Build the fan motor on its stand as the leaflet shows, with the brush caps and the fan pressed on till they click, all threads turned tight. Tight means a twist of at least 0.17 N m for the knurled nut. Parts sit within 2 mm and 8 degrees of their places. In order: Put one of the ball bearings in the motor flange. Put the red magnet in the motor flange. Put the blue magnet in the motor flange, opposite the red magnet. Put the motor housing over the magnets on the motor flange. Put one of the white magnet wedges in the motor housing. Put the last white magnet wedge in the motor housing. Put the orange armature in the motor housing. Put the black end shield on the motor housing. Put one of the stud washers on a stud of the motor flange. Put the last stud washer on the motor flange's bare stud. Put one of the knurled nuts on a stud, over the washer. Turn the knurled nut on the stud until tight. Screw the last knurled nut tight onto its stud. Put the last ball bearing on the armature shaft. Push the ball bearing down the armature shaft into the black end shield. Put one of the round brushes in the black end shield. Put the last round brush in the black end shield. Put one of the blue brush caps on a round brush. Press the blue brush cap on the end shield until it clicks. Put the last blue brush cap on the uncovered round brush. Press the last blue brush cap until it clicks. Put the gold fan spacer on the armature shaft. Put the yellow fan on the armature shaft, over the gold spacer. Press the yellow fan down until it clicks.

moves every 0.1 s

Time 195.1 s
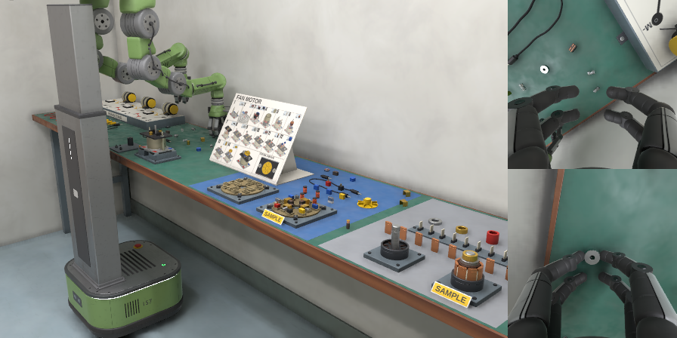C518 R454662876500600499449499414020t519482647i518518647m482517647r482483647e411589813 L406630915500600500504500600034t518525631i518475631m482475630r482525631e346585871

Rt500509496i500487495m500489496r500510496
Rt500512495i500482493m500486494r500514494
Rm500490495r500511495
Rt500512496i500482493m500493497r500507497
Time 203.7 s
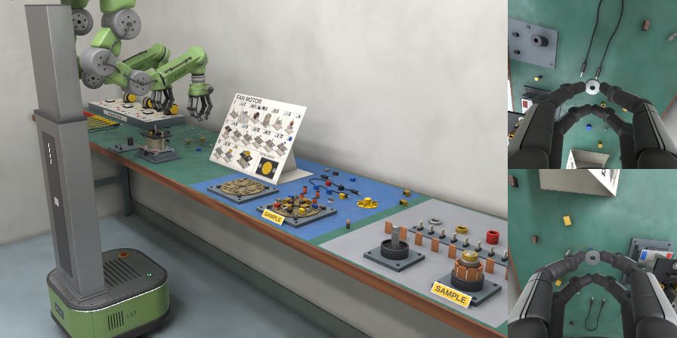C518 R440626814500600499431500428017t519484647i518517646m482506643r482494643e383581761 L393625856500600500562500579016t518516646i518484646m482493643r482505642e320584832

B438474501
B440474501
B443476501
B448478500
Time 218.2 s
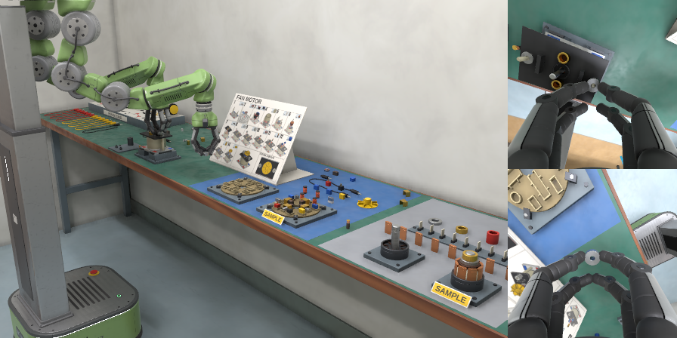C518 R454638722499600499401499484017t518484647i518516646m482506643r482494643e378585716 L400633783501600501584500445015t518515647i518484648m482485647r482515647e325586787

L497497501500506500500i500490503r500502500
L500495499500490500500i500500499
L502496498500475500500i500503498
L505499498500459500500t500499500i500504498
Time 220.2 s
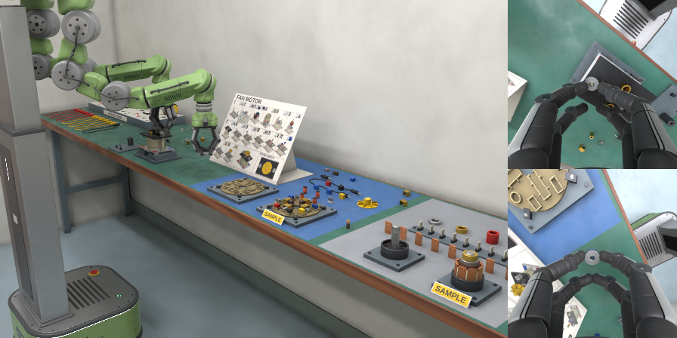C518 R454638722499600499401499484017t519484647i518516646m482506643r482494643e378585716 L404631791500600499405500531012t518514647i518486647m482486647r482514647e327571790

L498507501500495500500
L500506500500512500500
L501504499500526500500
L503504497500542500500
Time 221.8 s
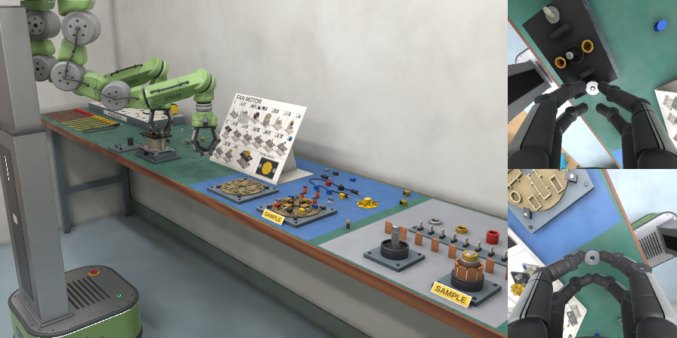C518 R454638723499600499401499484017t519484647i518516646m482506643r482494643e378585716 L403633783500600501600500505015t519515647i518483648m482486647r482514647e327583787

L489502499500560500500i500503499
L490502500499550501500t499499500i500503499
L492502501499537501500i500504499
L494502500500521501500
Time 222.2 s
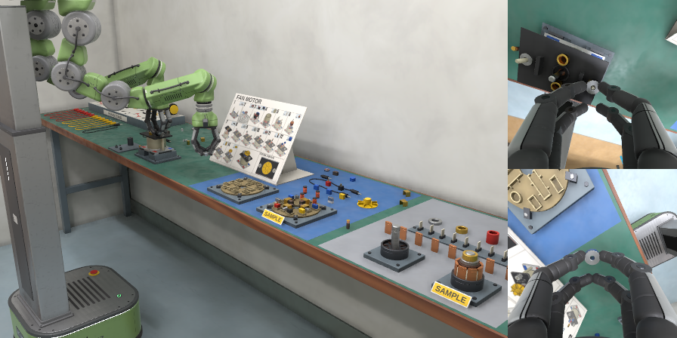C518 R454638723499600499401499484017t519484647i518516646m482506643r482494643e378585716 L400633783501600501584500445014t519515647i518484648m482486647r482514647e325587787

Li500504498
Lt499498500
Li500504498
hold
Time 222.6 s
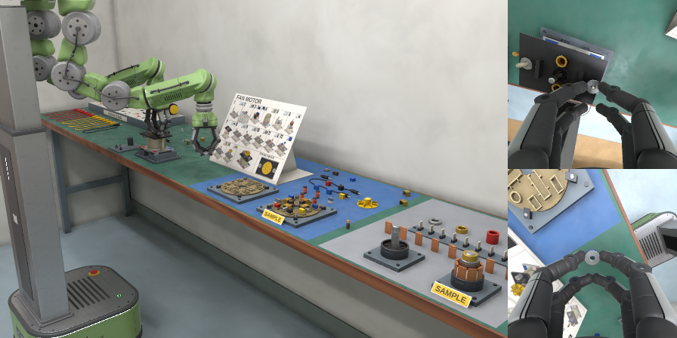C518 R454638723499600499401499484017t519484647i518516646m482506643r482494643e378585716 L400633783501600501582500443013t519515647i518486647m482486647r482514647e324587787

hold
L497499499t499500499i500501499m500498500r500503500
L497495499499499500500
L499496499499489500500m500498500
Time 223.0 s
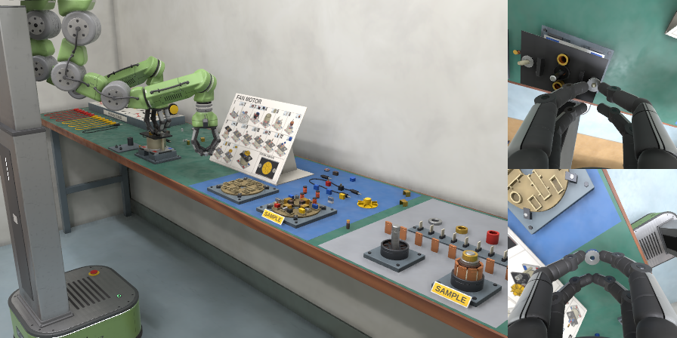C518 R454638722499600499401499484017t519484647i518516646m482506643r482494643e378585716 L400632783501600501584500445012t518515646i518487646m482485647r482516647e324586787

L502497499500475500500t500501500i500498501
L505499498500459500500i500497501
L508499498500447500500
L508499500500441500500
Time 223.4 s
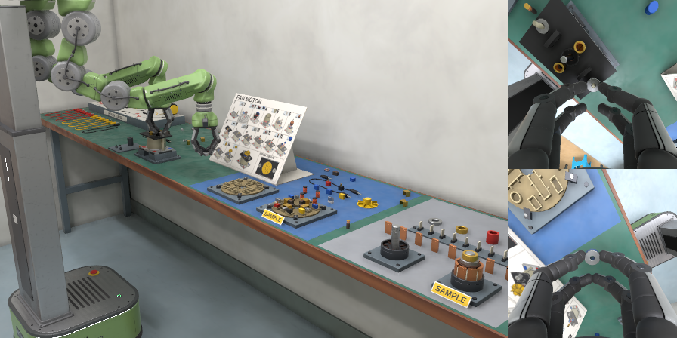C518 R454638723499600499401499484017t519484647i518516646m482506643r482494643e378585716 L403632782500600501600500505015t518516646i518484646m482484647r482516647e326583787

L508499502500440500500t501501500e509490500
L507499504500440500500e508492501
Re501502500 L506499506500440499500
L504500507500440499500
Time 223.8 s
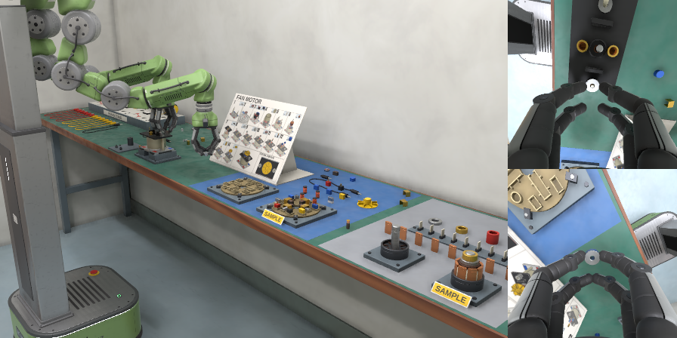C518 R454638723499600499401499484017t519484647i518516646m482506643r482494643e378584716 L406631784499600500569500573016t519517646i518484646m482484647r482516647e329579787

L503500508500439500500t500498500i500502500m500502500r500498500
L501499509500439500500t500497499i500506498m500507498r500494498
L500499510500440500500t500487495i500520491m500521491r500479491
L497499509500440500500t500498500i500504499m500505499r500496499
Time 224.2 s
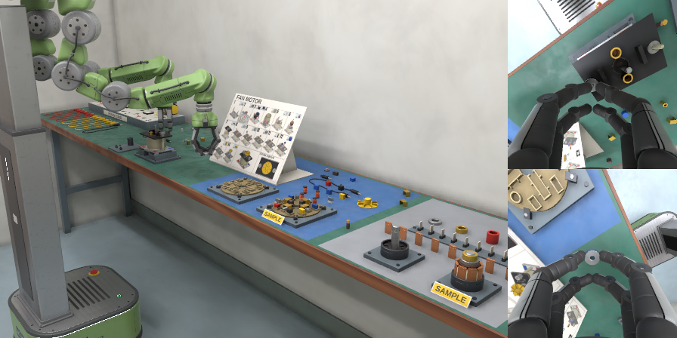C518 R454638723499600499401499484017t519484647i518516646m482506643r482494643e378585716 L407632788499600500477500597000t519509644i518495642m482494643r482506643e330575789

L495499509500440500500t500489495i500515493m500515493r500485493
L493499508500440500500t500505502i500491504m500492503r500507503
L492499507500442500500t500505503
L492500504500452500500t500505503
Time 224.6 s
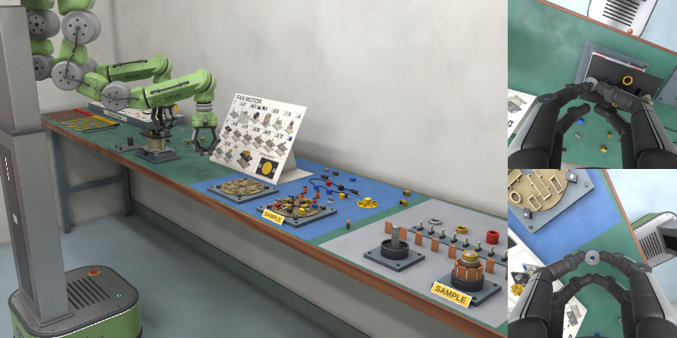C518 R454638723499600499401499484017t519484647i518516646m482506643r482494643e378585716 L405632791499600499417500555005t519512645i518491645m482490645r482510645e328571790

L494500502501465500500
L496503501501481500500
L498507500500495500500
L500506500500511500500i500499501
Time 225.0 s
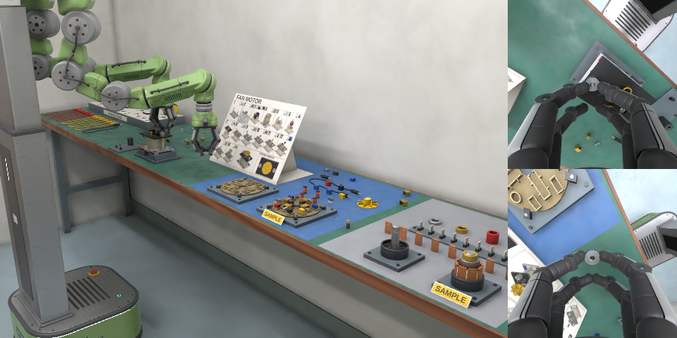C518 R454638722499600499401499484017t519484647i518516646m482506643r482494643e378585716 L404632791500600499404500527009t519514647i518488645m482486646r482513646e327570790

L501505499500525500500
L502505497500542500500i500497502
L503505495500555501500i500496503
L503505493501561501500i500496503
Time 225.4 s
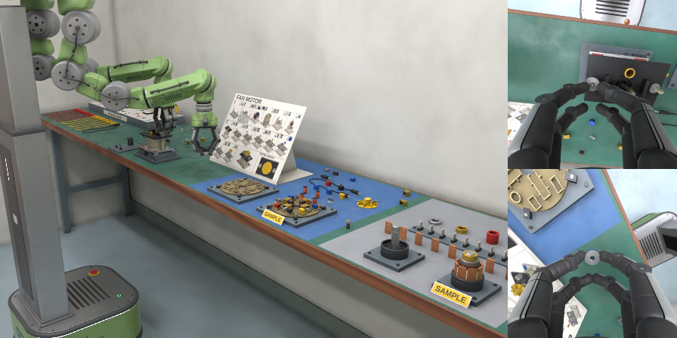C518 R454638723499600499401499484017t519484647i518516646m482506643r482494643e378585716 L407632790500600499438501578010t519514647i518488645m482486646r482513646e329572790

Rt499512495i501482493 L501505491501562500500i500495503
Ri501482493 L499505491501562500500i500495503
Ri501482493 L497505491501562500500i500494504
Ri501482493 L494506491501562500500
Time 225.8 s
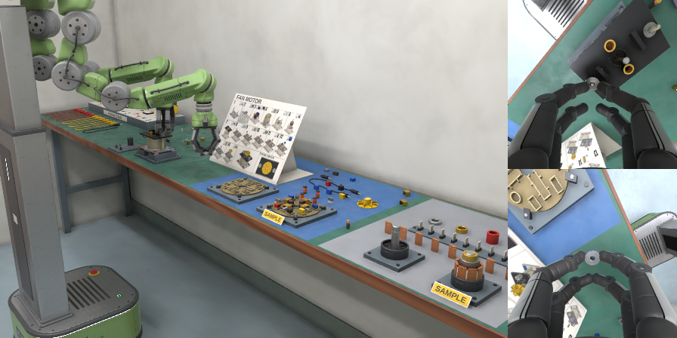C518 R454638722499600499401499484017t518484647i518516646m482506643r482494643e378585716 L408632786500600500520500598010t519514647i518488645m482486646r482513646e330575788

Ri501482493 L492506492501562500500i500494504
L491506493501562501500i500493504
L489506495501562501500
L488506497500562500500i500492504
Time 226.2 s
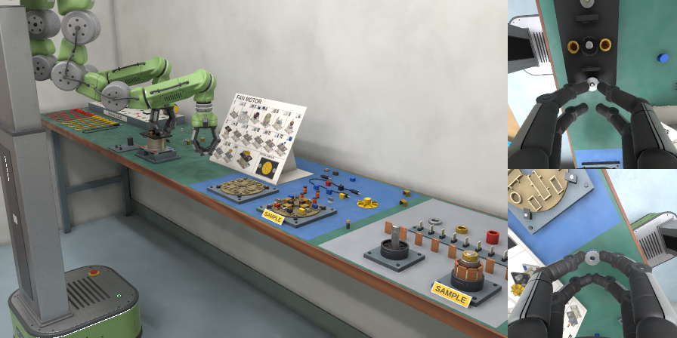C518 R454638722499600499401499484017t518484647i518516646m482506643r482494643e378585716 L405632782500600501588500547010t519514647i518488646m482486646r482513646e329578787

L487507499500562500500i500492504
L487507501500562500500i500491504
L487507503500560501500
L490506504500550501500i500490504
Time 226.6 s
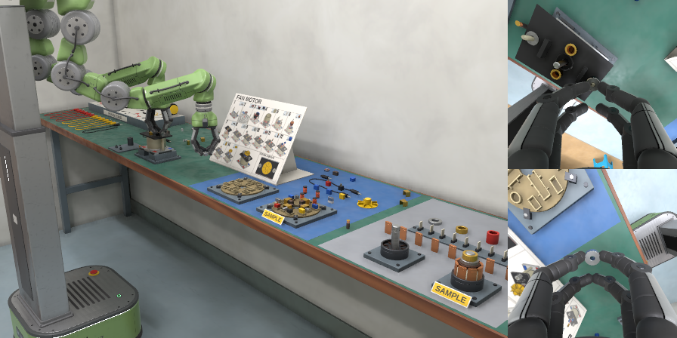C518 R454638722500600499401499484017t518484647i518516646m482506643r482494643e378585716 L401632782500600501594500465009t519514647i518489646m482486646r482513646e325583787

L493506504500537500500t500502500i500487504m500498500r500503500
L495502503499520500500i500486504
L496499502499506501500i500485504m500498500
L499498501500490501500i500487503
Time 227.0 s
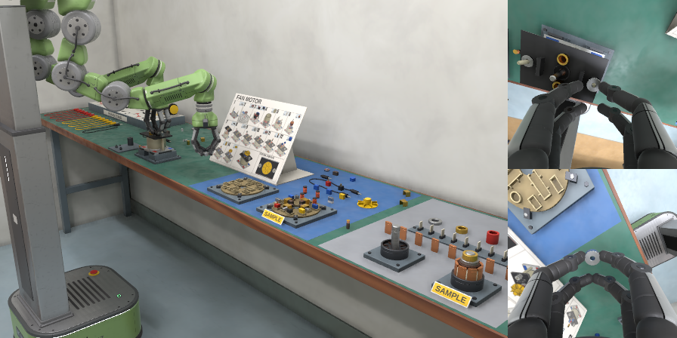C518 R454638723499600499401499484017t518484647i518516646m482506643r482494643e378585716 L400632783500600501584500445023t519516647i518476650m482484646r482516646e324584787

L502497499500476500500i500503498
Re500499500 L504498497500459499500i500508497e507500499
L506499498500447500500
L508499500500441500500i500504499
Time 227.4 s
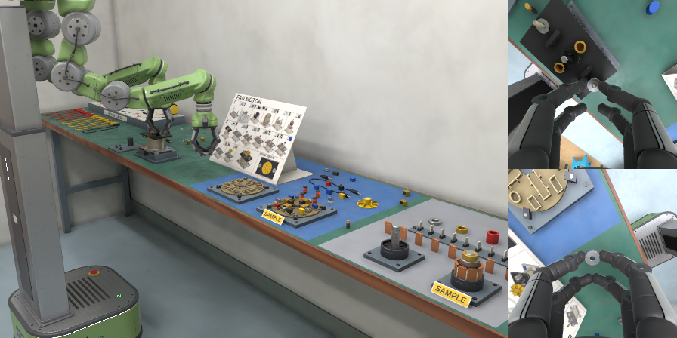C518 R454638722499600499401499484017t518484647i518516646m482506643r482494643e378585716 L402632782499600501600501505017t519516647i518482647m482484646r482516646e326583787

L509499502500440500500
L508500504500440499500
L506499506500440499500
L504499507500440500500
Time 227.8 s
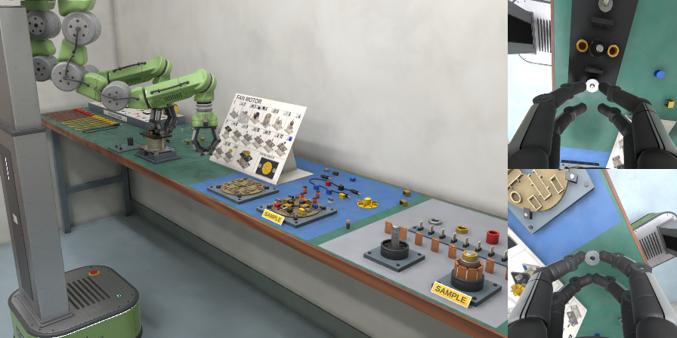C518 R454638723499600499401499484017t518484647i518516646m482506643r482494643e378585716 L406632784499600500560500580016t519516647i518483647m482484646r482516646e329578787

L503499508500440500500t500498500i500502500m500502500r500498500
L501500509500440500500t500495498i500506498m500505498r500495498
L499500510500439500500t500487494i500518492m500517493r500483493
L497499509500439500500t500498499i500503499m500503499r500498499
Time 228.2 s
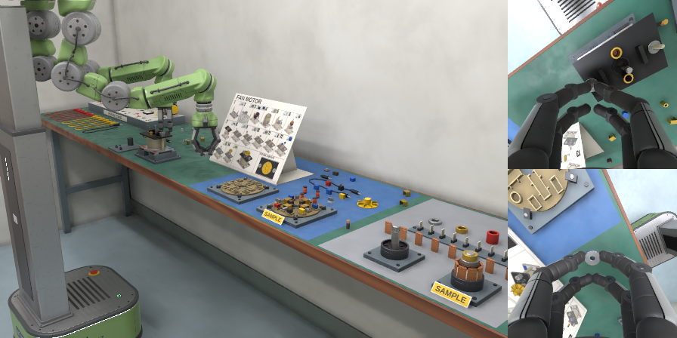C518 R454638723499600499401499484017t518484647i518516646m482506643r482494643e378585716 L407632788499600500477500597000t519507643i518494643m482493643r482507643e330573789

L495499509501440500500t500505502i500495502m500496502r500504502e496495503
L493499508500440500500r500507504
L492500506500442500500
L492500504500452500500m500498501
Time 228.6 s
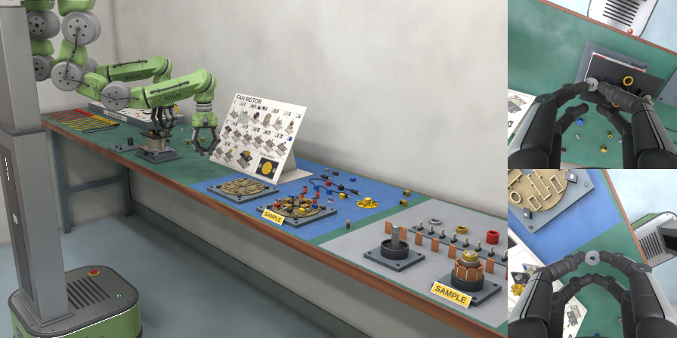C518 R454638723499600499401499484017t518484647i518516646m482506643r482494643e378585716 L405632791499600499417500555011t519514646i518487646m482487646r482514646e328571790

L494499503500465500500
L496499502500481500500
L498499500500493500500
hold
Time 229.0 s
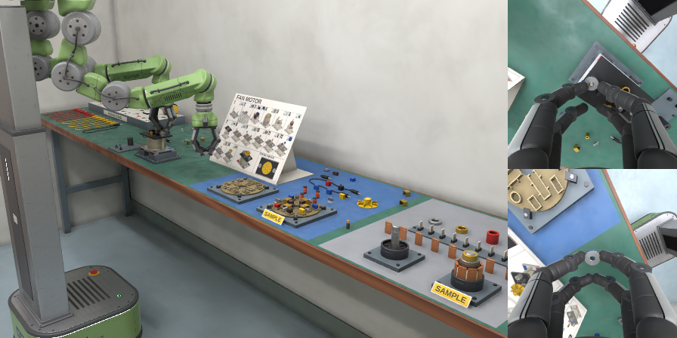C518 R454638723499600499401499484017t518484647i518516646m482506643r482494643e378585716 L404632791499600499403500525012t519514646i518486646m482486646r482514647e326569790

hold
L498504500
L499507500500502499500
L500506500500512500500i500500501
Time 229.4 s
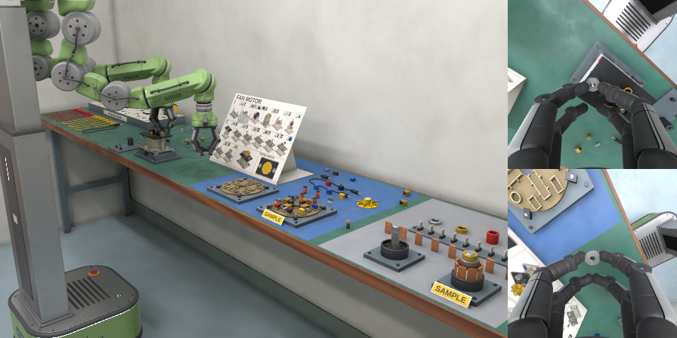C518 R454638722499600499401499484017t518484647i518516646m482506643r482494643e378585716 L404632791501600499404501527011t519514646i518487645m482486646r482514647e326570790

L501505499501526500500
L503505497501542500500i500498502
L503505495501554501500i500498503
L502505493501560501500i500497503
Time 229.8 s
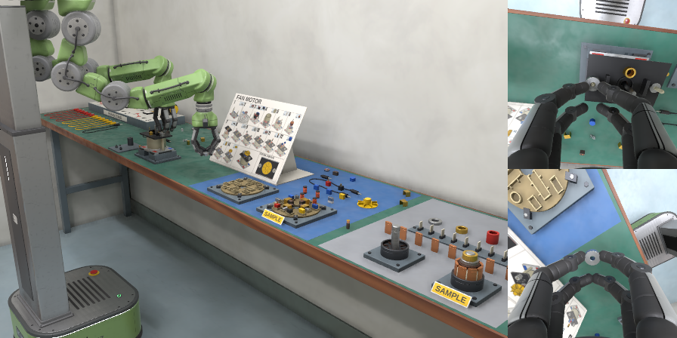C518 R454638722499600499401499484017t518484647i518516646m482506643r482494643e378585716 L407632790500600499438501579011t519515646i518488645m482486646r482514647e329572790

L501505492501561501500
L499506492501561500500i500496503
L497506492501562500500
L494506492501562500500
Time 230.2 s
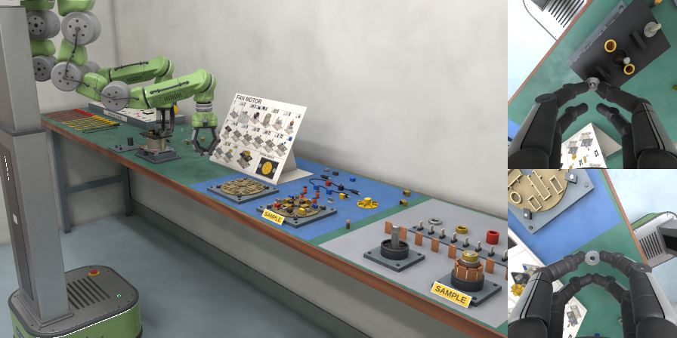C518 R454638722499600499401499484017t518484647i518516646m482506643r482494643e378585716 L408632786500600499510501600011t519515646i518487646m482486646r482514647e330575788

L493506493501562500500i500495503
L491506494501561500500
Ri499482493 L490506495501561500500i500495503
Ri499482493 L488506497500561500500
